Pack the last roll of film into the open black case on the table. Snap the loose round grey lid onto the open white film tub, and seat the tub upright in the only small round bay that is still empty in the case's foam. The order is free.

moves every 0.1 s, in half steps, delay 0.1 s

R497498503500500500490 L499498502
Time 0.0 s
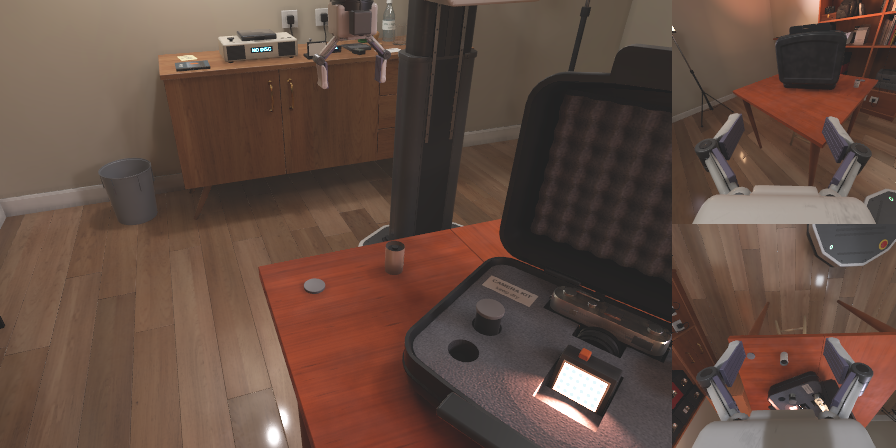C532 R505558462500600500595500532096e442490507 L699556495456507411412513545096e739479570

R493504489498504499500e509436484
R487514467494508500500
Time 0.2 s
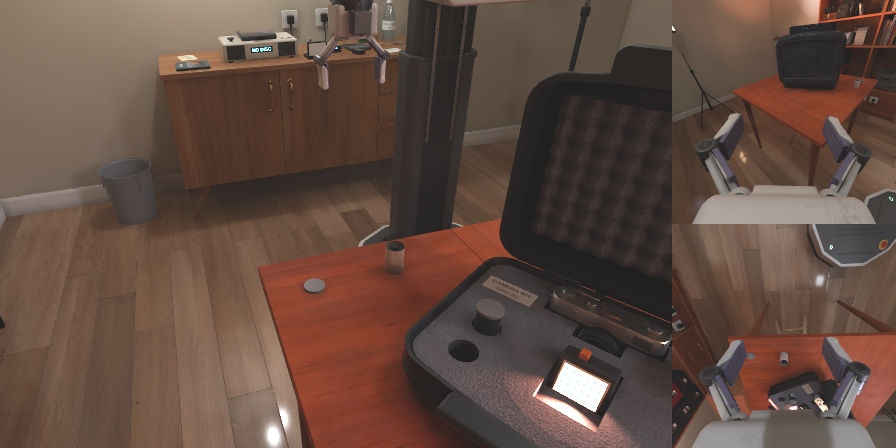C532 R505558461500600500595500531087e442490507 L699555495456507411412513545096e739479570

R484524445490512499490
R481532421488516498500
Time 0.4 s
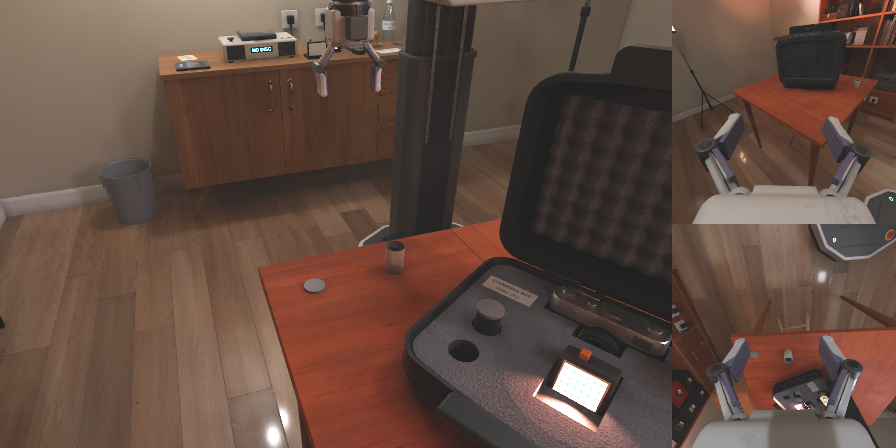C532 R503561455500600497596501527076e447471500 L699555495456507411412513545096e739479570

R477538407486518498490
R474540402484518497500
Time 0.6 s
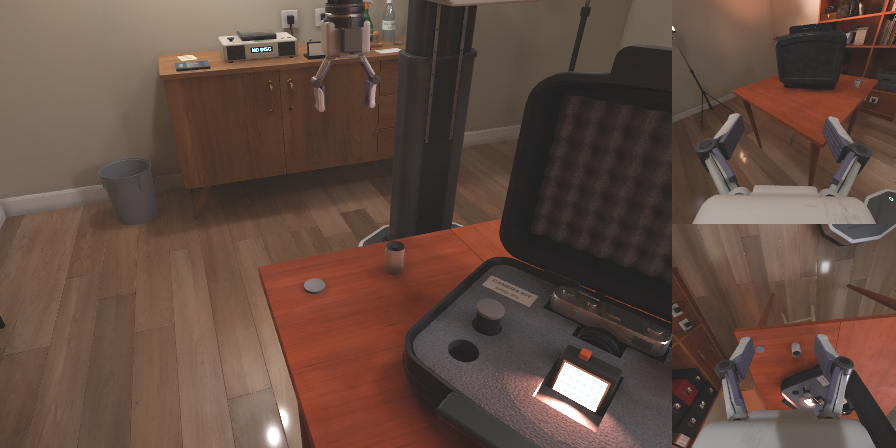C532 R500566445500600493598501520066e456461491 L700556495456507411412513545096e739479570

R472540401484518497490
R471540401484520499500
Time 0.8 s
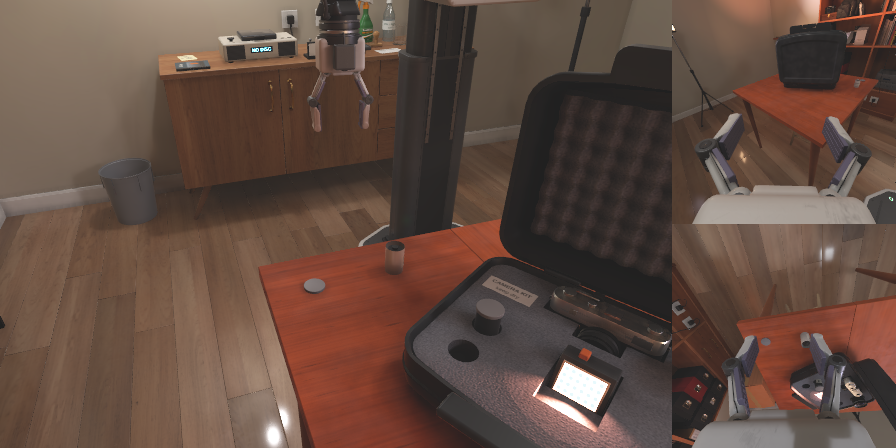C532 R498570434500599488599501514056e464458483 L700556495456507411412513545096e739479570

R471542401482520498490
R472542401482518498500
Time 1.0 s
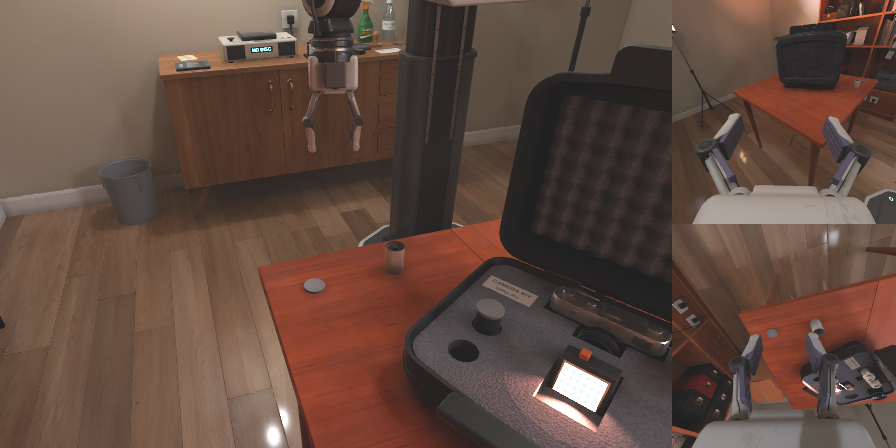C532 R495575424500598482600501506046e472459475 L699556495456507411412513545096e739479570

R474540404484518499500
R474538404484520499500
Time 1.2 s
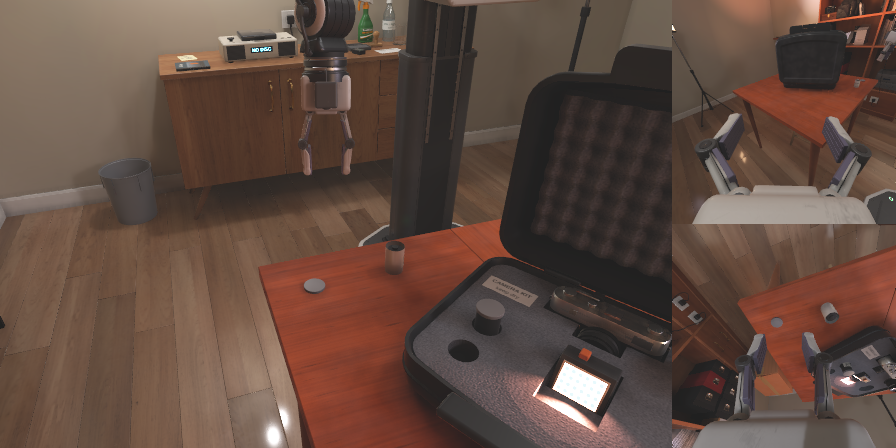C532 R492580413499597477600501499046e480462469 L699556495456507411412513545096e739479571

R475534414485518500500
R479528433488510498500
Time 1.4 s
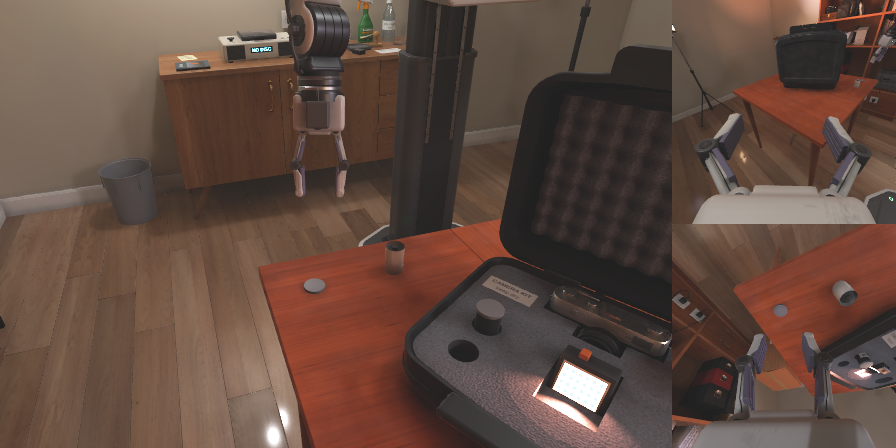C532 R490583406498597474600501494046e483464466 L700556495456507411412513545096e739479571

R487518456492506500500
R494506479
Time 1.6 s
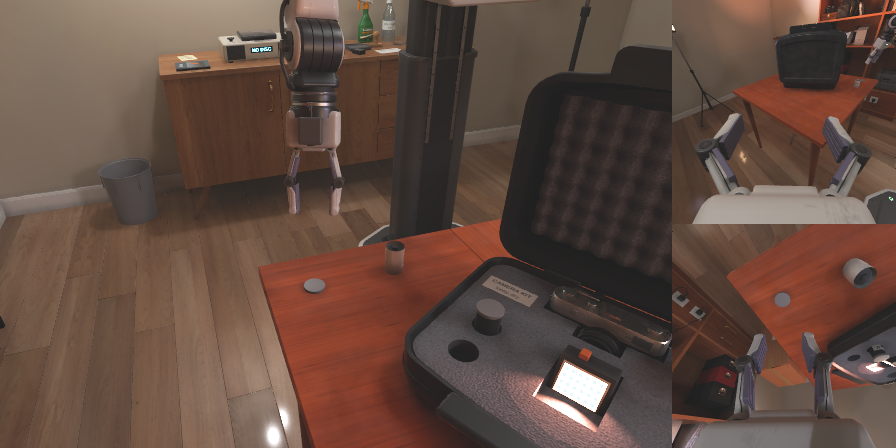C532 R488586399497596471600500490046e489470461 L699556495456507411412513545096e739479571

hold
hold
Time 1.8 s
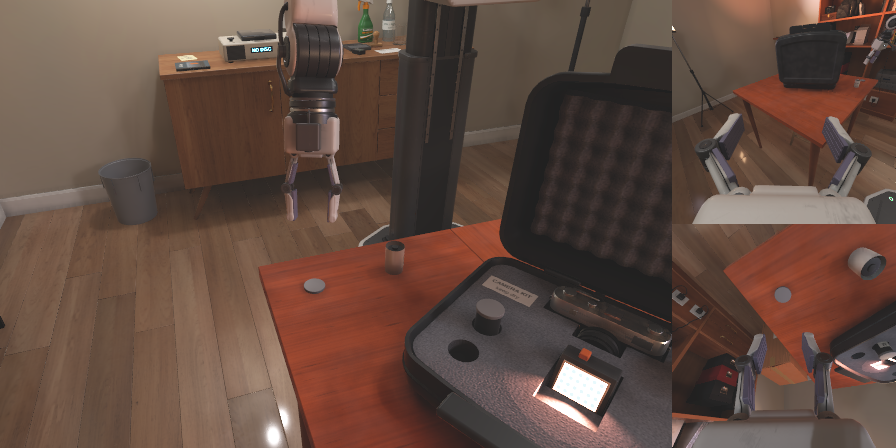C532 R488586398497595470599500490046e490470461 L699555495456507411412513545096e739479571

R499498504
hold
hold
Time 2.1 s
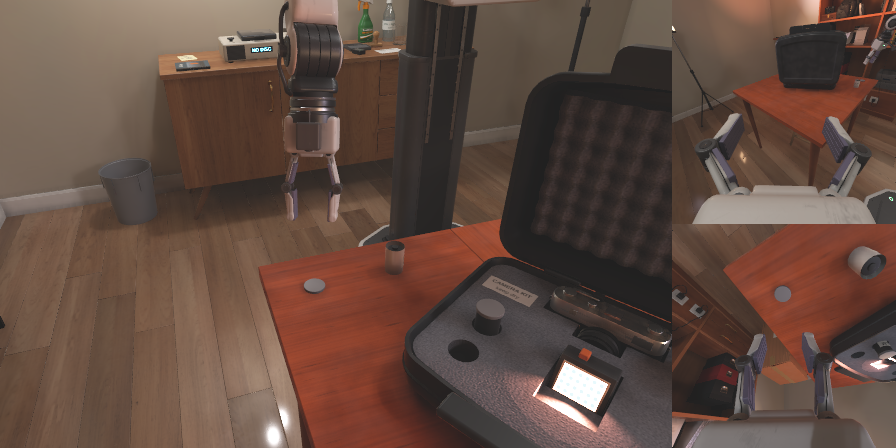C532 R488586398497595470599500490046e490470461 L699556495456507411412513545096e739479571

R498496506
hold
